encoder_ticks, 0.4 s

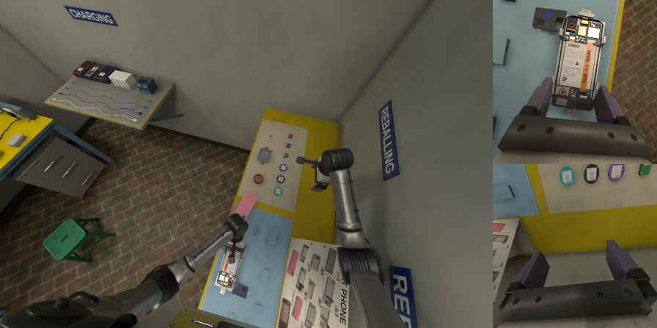R joints 28 16 -20 90 25 -110 109, 537 -223 1140, 1 1 -100, 100 3 1, 94. L joints -5 7 -38 87 26 -108 34, 180 65 925, -60 -1 -80, 6 100 -7, 68. Torso joints 671. Base. Camera 220 14 1799, 43 10 -90, 22 -98 0
2368,2225,1820,3071,2330,793,3290,94,1995,2123,1620,3041,2341,817,2439,68,671,0,0,2048

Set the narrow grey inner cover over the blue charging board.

2368,2225,1820,3071,2330,793,3290,94,1982,2127,1615,3021,2334,857,2428,66,671,0,0,2048
